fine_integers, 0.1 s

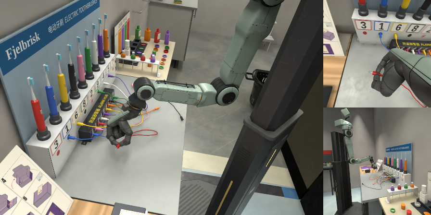R 244 446 126, -47 22 -85, 86 32 -40, 0, tips 23 42 128, 25 66 131, 8 54 75, -13 52 68. Base. Camera -314 815 844, 55 -58 -60, -66 -75 11
24393,44561,12625,-15719,-20692,1521,0,2293,4165,12840,2481,6645,13056,809,5381,7538,-1342,5226,6756,0,0,0

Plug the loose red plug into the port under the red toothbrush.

26022,47878,12762,-18343,-17699,1362,0,2411,5246,12331,2668,5651,12530,808,5355,7596,-1341,5235,6758,6,1,0
